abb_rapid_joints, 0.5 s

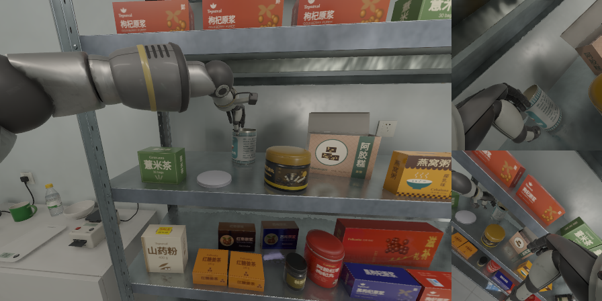R joints -2 141 58 71 124 -105 26, 338 -268 378, 0 0 -100, 100 0 0, 81, tips 13 -10 103, 18 89 104, 3 90 105, -11 90 102, -24 88 86. L joints 129 23 -105 84 77 -54 57, 639 5 160, 40 -10 -91, -88 23 -41, 36, tips 13 -15 104, 18 -64 105, 3 -64 105, -10 -64 102, -23 -66 92. Torso joints 359. Camera 135 8 212, 97 8 -25, 8 -100 0
T_ROB_R: MoveAbsJ [-2.3,140.9,57.9,71.2,124.1,-105.1,25.7], vmax, fine, tool0;
T_ROB_R: g_MoveTo 80.6;
T_ROB_R: Set_thumb [12.5,-10.3,103.3];
T_ROB_R: Set_index [17.8,89.0,104.3];
T_ROB_R: Set_middle [3.3,89.6,105.3];
T_ROB_R: Set_ring [-10.6,89.9,102.2];
T_ROB_R: Set_little [-23.7,87.8,85.8];
T_ROB_L: MoveAbsJ [129.4,23.3,-105.2,84.0,77.0,-53.8,57.2], vmax, fine, tool0;
T_ROB_L: g_MoveTo 36.0;
T_ROB_L: Set_thumb [12.8,-15.1,104.3];
T_ROB_L: Set_index [17.6,-63.6,105.1];
T_ROB_L: Set_middle [3.5,-63.8,105.1];
T_ROB_L: Set_ring [-10.4,-64.3,102.2];
T_ROB_L: Set_little [-23.2,-65.8,92.0];
Set_torso [358.6];

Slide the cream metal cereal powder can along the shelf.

T_ROB_R: MoveAbsJ [-2.3,140.8,57.8,71.4,124.1,-105.0,25.8], vmax, fine, tool0;
T_ROB_L: MoveAbsJ [125.8,19.4,-104.9,74.0,78.2,-51.0,51.4], vmax, fine, tool0;
T_ROB_L: Set_thumb [12.8,-15.0,104.2];
T_ROB_L: Set_index [17.6,-63.6,105.0];
T_ROB_L: Set_middle [3.5,-64.0,105.3];
T_ROB_L: Set_ring [-10.4,-64.2,102.2];
T_ROB_L: Set_little [-23.3,-66.2,92.0];
